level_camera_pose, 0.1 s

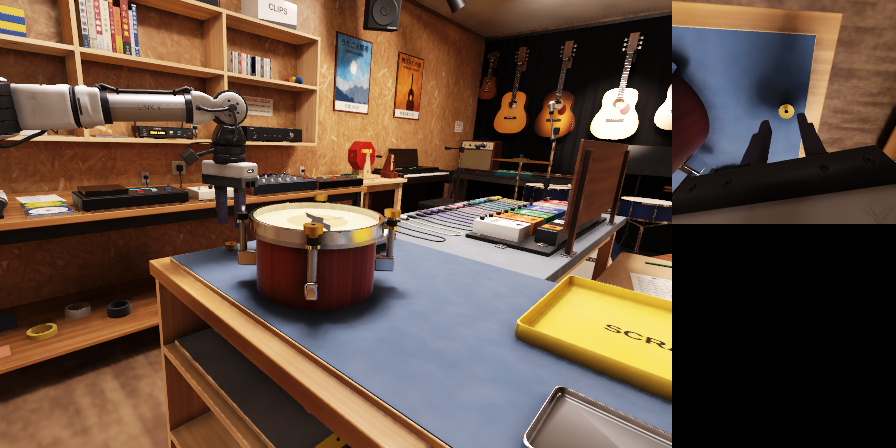R -213 182 738, 1 100 0, -87 0 49, 37. Base. Camera 263, 1 24 97, 100 -5 0
R447546435501600500413500549037 B500500500

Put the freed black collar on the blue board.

R448534432501600500425500567034
